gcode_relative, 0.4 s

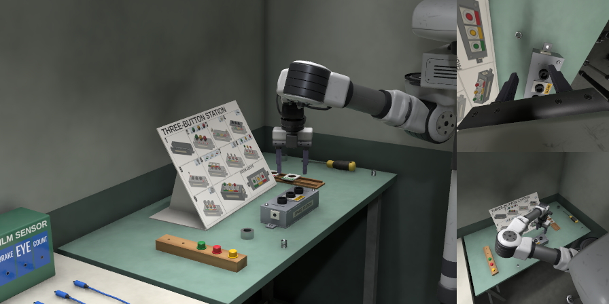R 629 -15 110, 0 0 -100, -91 -42 0, 62. Camera -209 1552 675, 54 -80 -28, -83 -56 -1

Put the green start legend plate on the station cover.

G91 G1 X52.4 Y-93.9 Z0.1 A0.5 B0.2 C33.6 S74.1
